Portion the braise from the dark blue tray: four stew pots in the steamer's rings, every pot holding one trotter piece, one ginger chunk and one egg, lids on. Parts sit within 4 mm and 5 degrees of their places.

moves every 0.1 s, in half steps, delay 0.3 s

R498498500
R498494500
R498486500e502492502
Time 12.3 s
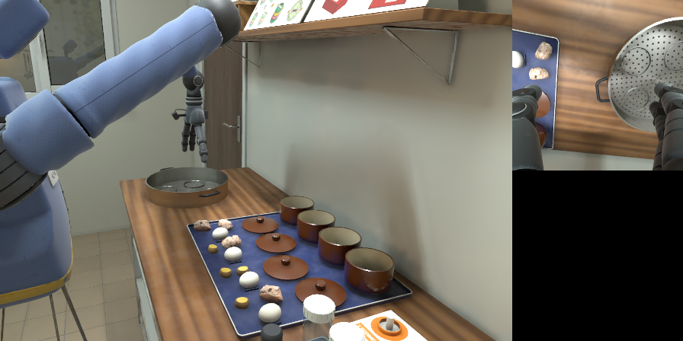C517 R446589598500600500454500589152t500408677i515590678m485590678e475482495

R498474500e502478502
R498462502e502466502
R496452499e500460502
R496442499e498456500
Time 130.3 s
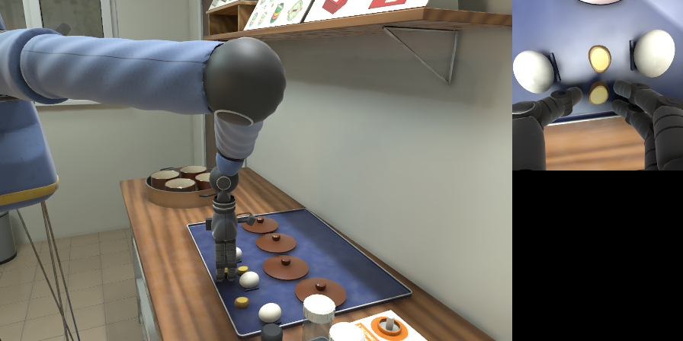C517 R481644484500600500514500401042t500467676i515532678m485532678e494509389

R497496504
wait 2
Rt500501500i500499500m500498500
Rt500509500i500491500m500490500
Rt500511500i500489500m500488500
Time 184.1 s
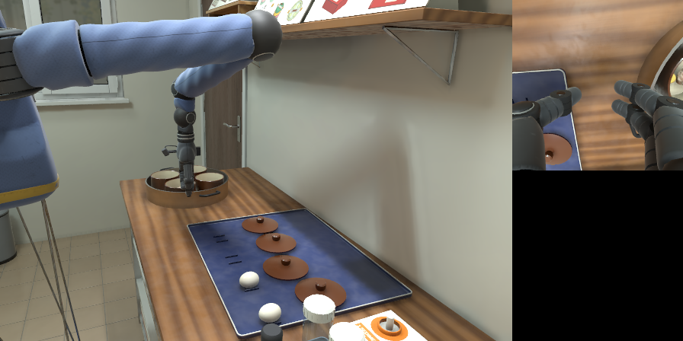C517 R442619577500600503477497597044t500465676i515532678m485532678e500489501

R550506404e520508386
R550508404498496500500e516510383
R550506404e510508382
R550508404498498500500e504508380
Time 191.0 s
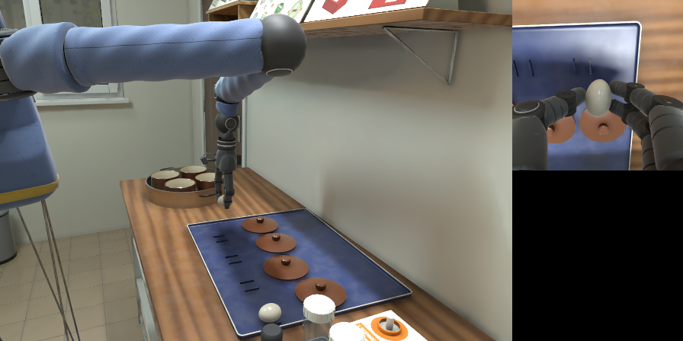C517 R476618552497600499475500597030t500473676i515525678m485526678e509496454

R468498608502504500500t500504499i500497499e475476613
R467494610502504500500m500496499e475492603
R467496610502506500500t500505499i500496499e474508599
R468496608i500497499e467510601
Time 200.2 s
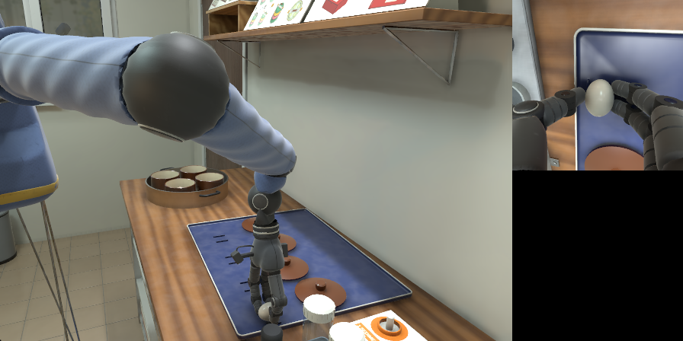C517 R510643437506598482467519592034t500472676i515528677m485529678e476509362

R495474503t500505499i500497499
R497484504
R497486504
R498486502
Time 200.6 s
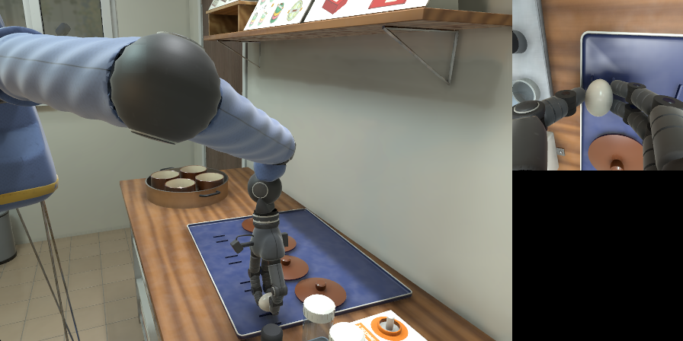C517 R510636437506598483466518592032t500472676i515527678m485528678e474510359

R496484501
R496484501
R496486501
R497486504
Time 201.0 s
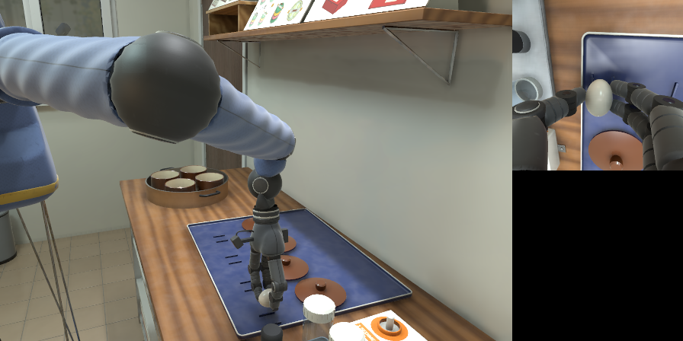C517 R510634438506598482466519592031t500473676i515526678m485527678e474509359

R497486504
R495486503
R496484501
R496484501
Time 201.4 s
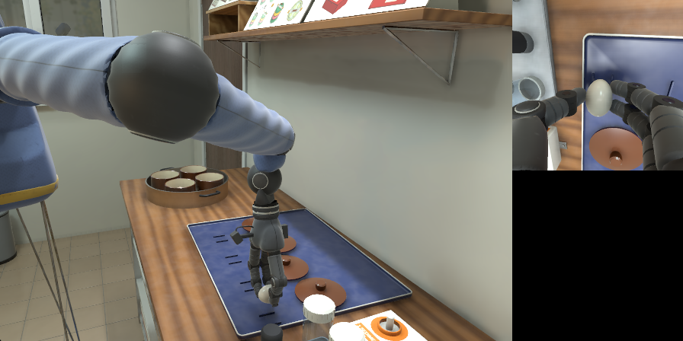C517 R510631438506598482467519592031t500473676i515526678m485527678e473509359

R498484502
R497486504
R497486504
R496484501
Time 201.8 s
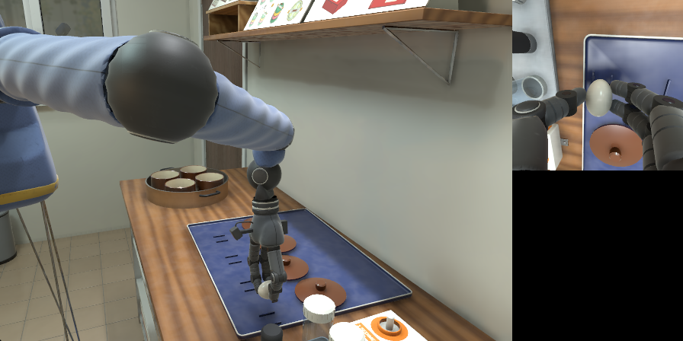C517 R510629438506598482467519592031t500473676i515526677m485527678e473509358

R496484499e496494497
R495484505
R490480518500502498500
R486476528
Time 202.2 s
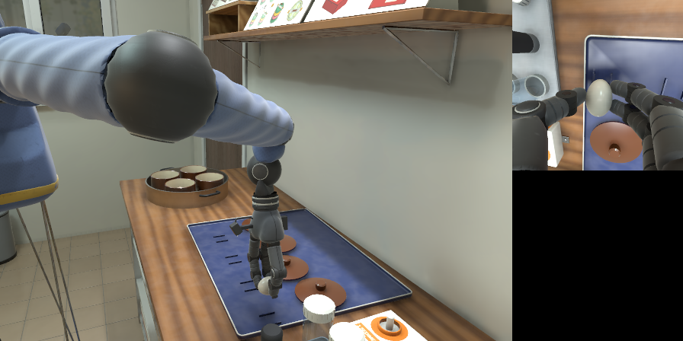C517 R510626439506598482467519592031t500473676i515526677m485527678e473509358

R483472531
R483474531
R480474537502502500500
R467480559
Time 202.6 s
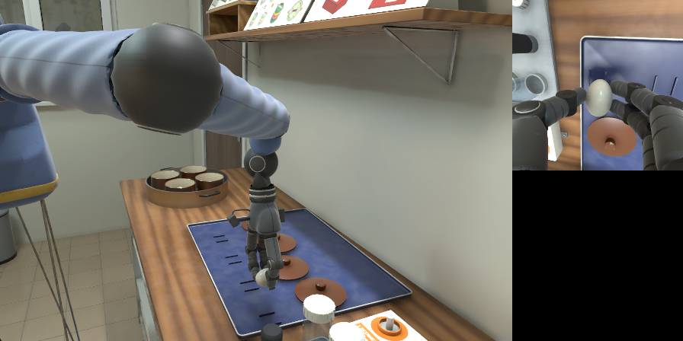C517 R508622443506598483467519593030t500473676i515526677m485527678e474507360

R456490585502504502500e557426581
R450494604502504502500e568410606
R446492613504504501500e565414620
R442492613504504501500e556438614
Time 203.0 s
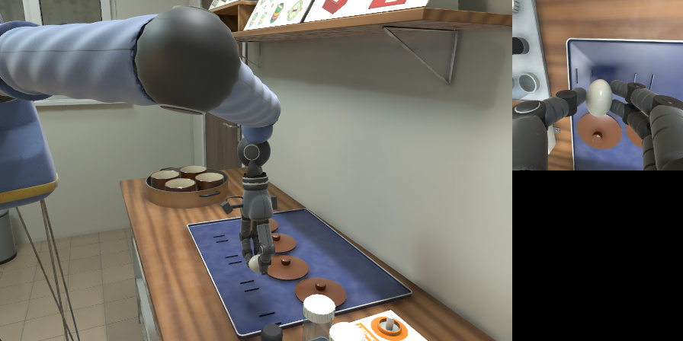C517 R503619453506598483468518593030t500473676i515526677m485527678e479502366

R444496603504504503500e546464601
R446496601505504503500e541470607
R448496604e538474612
R448496604506504501500e531482606
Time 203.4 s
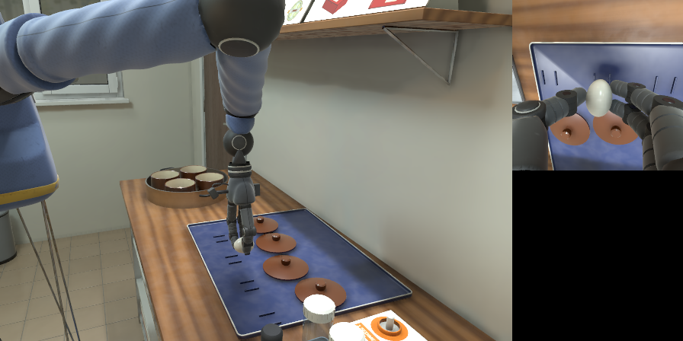C517 R493618475506599484471517594030t500473676i515526677m485527678e493486391

R448496606
R448496604504504503500e525504599
R448496606504504503500e520508600
R448496604506504501500e514504601
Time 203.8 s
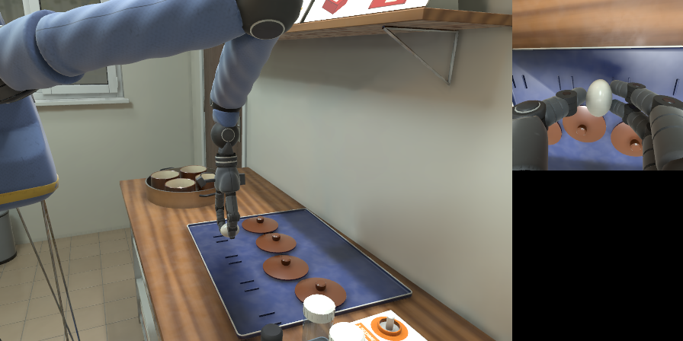C517 R482618496505599486474515595030t500473676i515526677m485527678e502479417

R448496604506502501500e509498604
R448498604504502501500e504498609
R448498604504504501500e501502602
R448496604504504503500e495506601
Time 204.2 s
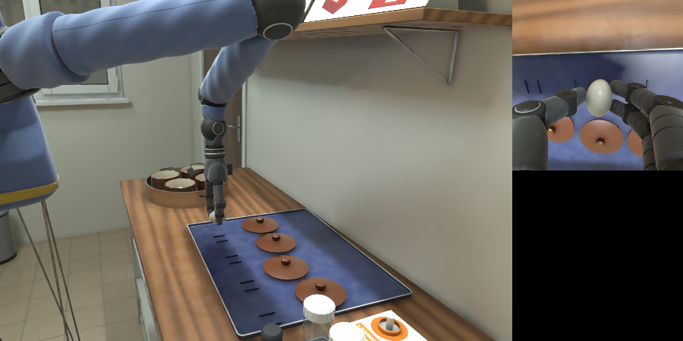C517 R472618518504599488476512596030t500473676i515526677m485527678e506478442

R450494602504504501500e492504596
R448496602504504501500e488506598
R446496601504504501500e484508597
R448496604506502501500e478508596
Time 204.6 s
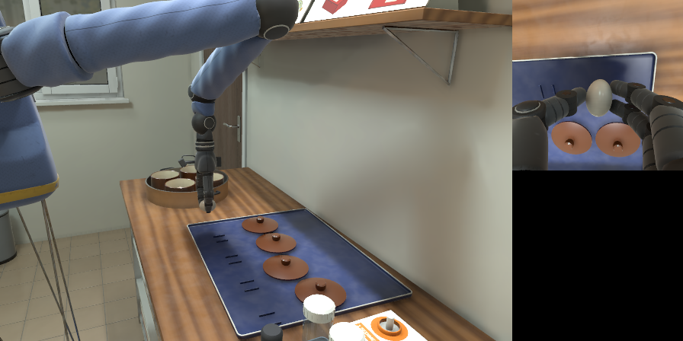C517 R462618540502599490478511597030t500473676i515526677m485527678e506477467

R448498604506502501500e477510589
R448496604504504501500e473512592
R448496602504504501500e469510590
R448496602
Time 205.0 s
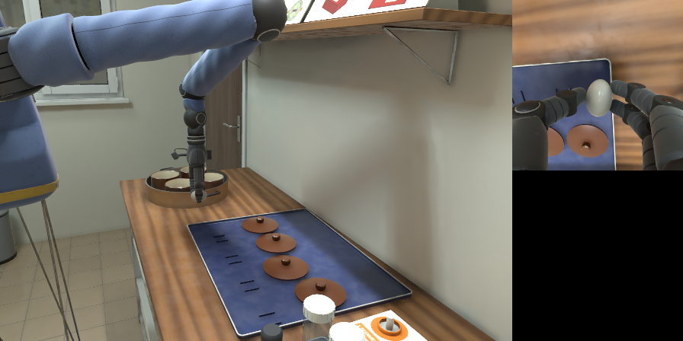C517 R451618562502600492480508598030t500473676i515526677m485527678e502478490

R446496601504502501500
R448496602504504501500e463516582
R448496604504504501500e459512581
R448496604504504499500e455512581
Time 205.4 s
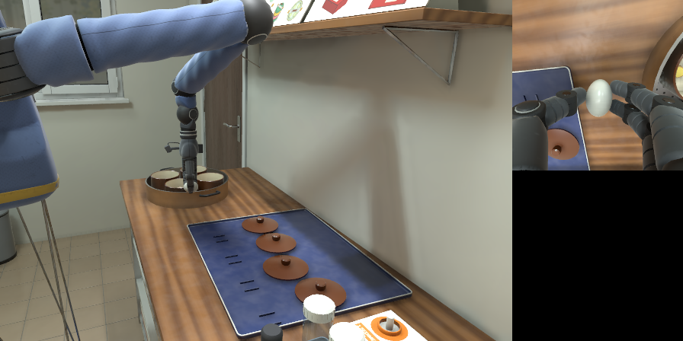C517 R441617584501600493482507598030t500473676i515526677m485527678e495479510

R448500602504504499500e453518578
R449508598504502501500e452526576
R452520592e452530572
R467542561504500499500e464540554
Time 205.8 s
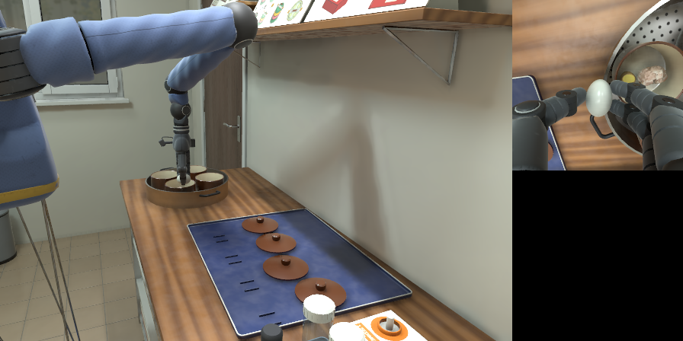C517 R431617606501600495486505599030t500473676i515526677m485527678e485481529

R484558527e484546529
R497552504t500505499i500497500m500495499
R498532498502500500500
R498514498
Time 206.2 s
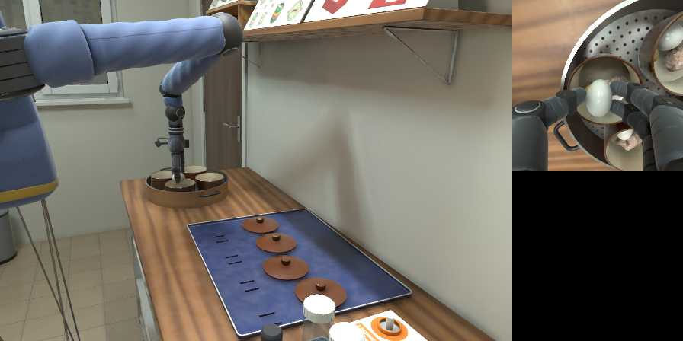C517 R423624622500600496486504599030t500473676i515526677m485527678e475487544

hold
hold
hold
hold
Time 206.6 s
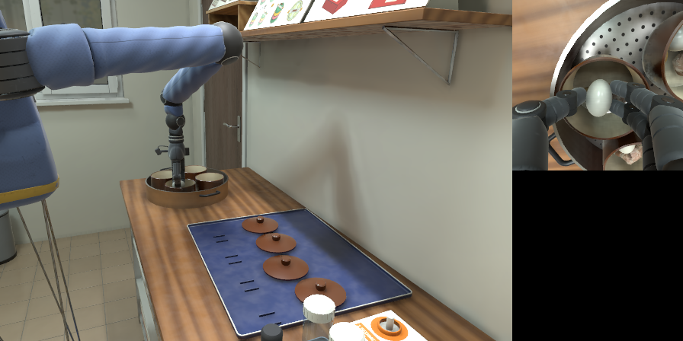C517 R423630622500600497486503599030t500474676i515526678m485526678e475493545

hold
hold
R498500500
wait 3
Rt500503499m500497499
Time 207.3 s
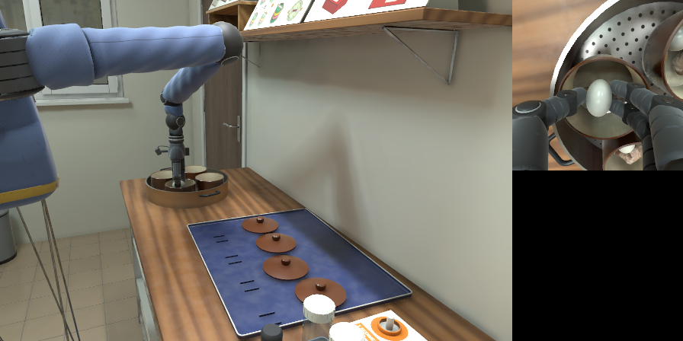C517 R423631622500600497486503599030t500474676i515526678m485526678e475493545

Rt500501500i500499500m500499500
Rt500499500i500502500m500501500
Rt500497500i500503500m500503500
Rt500496500i500504500m500504500
Rt500494500i500505500m500506500
Rm500503500
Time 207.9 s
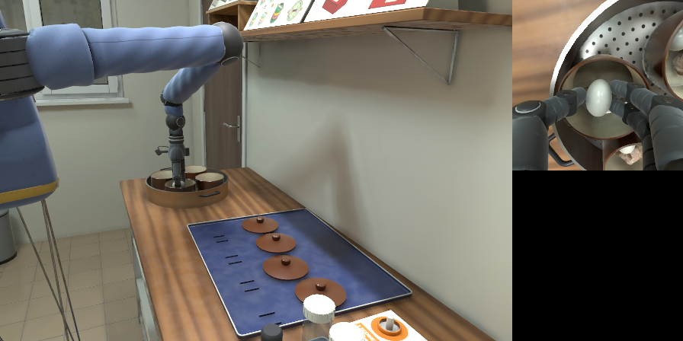C517 R423631622500600497486503599031t500473677i515526678m485527678e475493545

Ri500503500m500502500
hold
Rt500499500
R496488499
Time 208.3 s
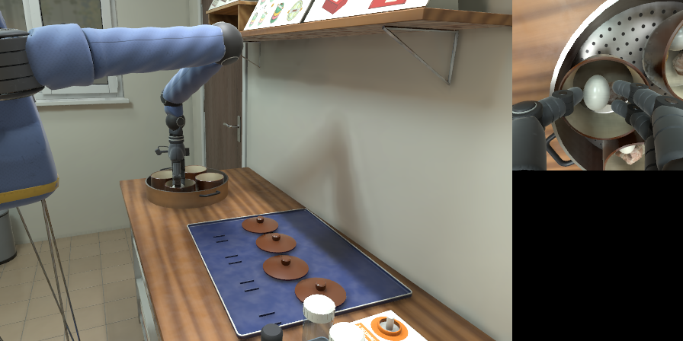C517 R423631622500600497486503599042t500467677i515531678m485532678e475493545

R496470499
R498454500
R498450500e502470492
R498460500e499474496
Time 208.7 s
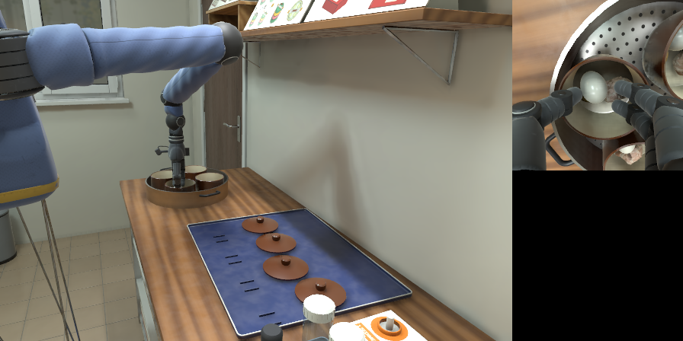C517 R423630622500600497486503599043t500466677i515532678m485532678e475493545

hold
R498494502
hold
hold
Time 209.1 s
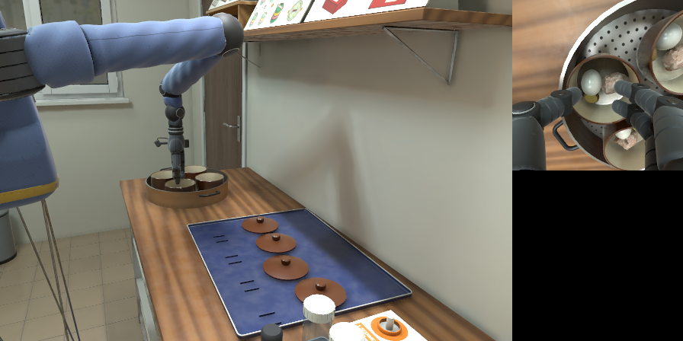C517 R423621621500600497486503599044t500466677i515532678m485532678e475487543

R496498499t500498501i500502501m500502501
Rt500485504i500515504m500515504
Rt500464505i500532504m500533504
Rt500450500i500549500m500550500
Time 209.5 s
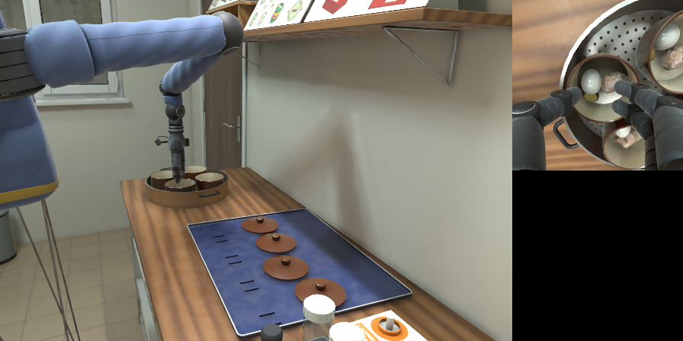C517 R423621622500600497486503599044t500466677i515532678m485532678e475486543

Rt500459496i500540497
Rt500477496i500526496m500525496
Rt500488497i500514497m500513497
Rt500493498i500507498
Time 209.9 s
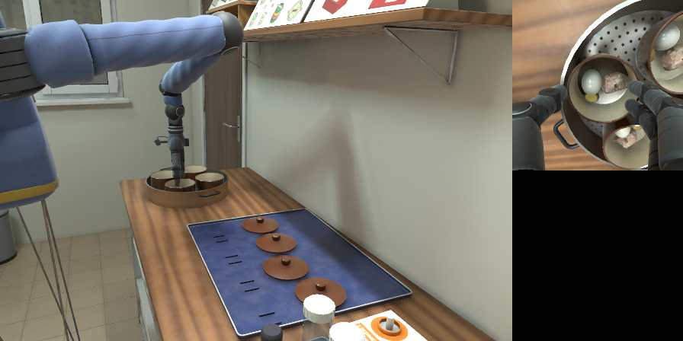C517 R423621622500600497486503599105t500434682i515561683m485562683e475486543

hold
R510496492500498500500t500507500i500493500m500492500
R534494474500494500500t500513500i500488500m500488500
R560492457500490500500i500489500
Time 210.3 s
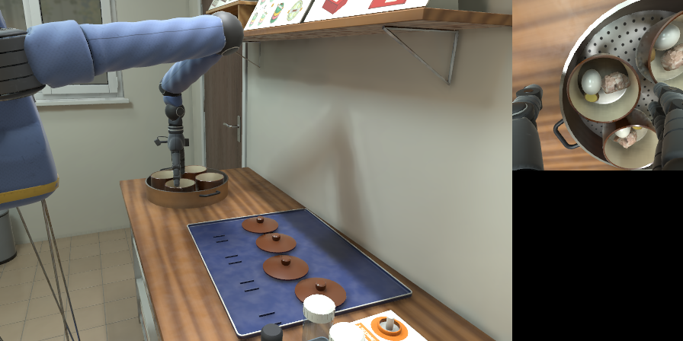C517 R423621622500600497486503599152t500408677i515590679m485590678e475486543

R575492444500486500500t500510499i500490499m500490499e546484434
R582492439502486500500t500507499i500490499m500490499e545484430
R582494439502486500500t500506500i500489500m500489500e546486424
R582498439500486500500t500506500i500488500m500488500e542492427
